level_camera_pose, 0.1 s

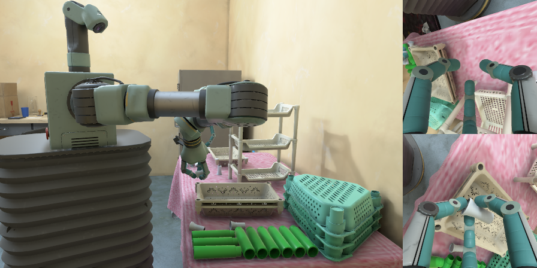R -10 322 984, 12 87 47, 96 -22 18, 15, tips 0 -14 145, 15 8 146, -14 7 145. L 0 269 1272, -11 90 -42, -38 35 85, 35, tips 0 26 146, 22 -13 147, -22 -13 146. Base. Camera 459, 0 17 98, 100 -1 0
R497581496512587547596478518015t500500500i500500500m500500500 L500567568489590458462535585035t500500500i500500500m500500500 B500500500

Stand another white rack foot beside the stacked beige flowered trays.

R498578503513583555581459542001t500505498i490496496m510496495 L500561553486582445451543576035
